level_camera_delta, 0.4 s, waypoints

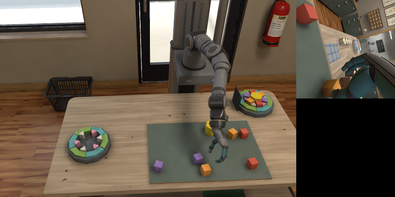R 260 890 668, -34 90 -26, 37 -13 -92, 44, tips 12 11 105, 20 68 106, 5 68 106. Base. Camera 974, -1 66 76, 100 1 0

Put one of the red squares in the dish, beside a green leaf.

R500500500500500500501t500499500i500500500m500500500 B500594500
